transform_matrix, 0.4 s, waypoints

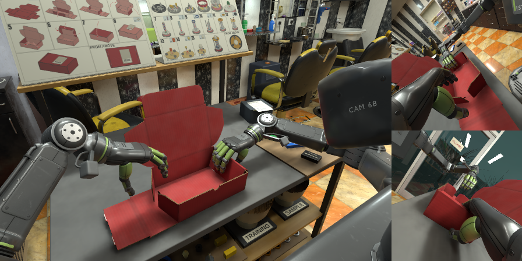R 482 -109 885, -5 57 -82, -7 82 57, 28, tips 15 26 124, 21 69 125, 4 70 125, -12 70 121, -28 72 109. L 457 156 977, 1 -19 -98, -3 98 -19, 77, tips 15 -1 124, 21 -92 125, 4 -94 125, -13 -94 121, -28 -95 107. Base. Camera 11 252 1366, 77 -41 -49, -49 -87 -3
right matrix: -0.996 -0.072 -0.052 0.482 -0.089 0.816 0.571 -0.109 0.001 0.573 -0.819 0.885; gripper: 0.028; thumb: 0.015 0.026 0.124; index: 0.021 0.069 0.125; middle: 0.004 0.070 0.125; ring: -0.012 0.070 0.121; little: -0.028 0.072 0.109
left matrix: -0.999 -0.030 0.010 0.457 -0.031 0.981 -0.194 0.156 -0.004 -0.194 -0.981 0.977; gripper: 0.077; thumb: 0.015 -0.001 0.124; index: 0.021 -0.092 0.125; middle: 0.004 -0.094 0.125; ring: -0.013 -0.094 0.121; little: -0.028 -0.095 0.107
base: 0.000 0.000 0.000

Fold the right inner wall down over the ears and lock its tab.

right matrix: -0.996 -0.068 -0.055 0.482 -0.087 0.816 0.572 -0.111 0.006 0.574 -0.819 0.879; gripper: 0.042; thumb: 0.015 0.012 0.126; index: 0.021 0.067 0.125; middle: 0.004 0.069 0.125
left matrix: -1.000 0.014 0.000 0.455 0.014 1.000 0.024 0.111 0.001 0.024 -1.000 0.967; gripper: 0.052; thumb: 0.016 -0.015 0.124; index: 0.021 -0.085 0.126; middle: 0.004 -0.089 0.125; ring: -0.013 -0.090 0.121; little: -0.028 -0.092 0.108
base: 0.000 0.000 -0.001
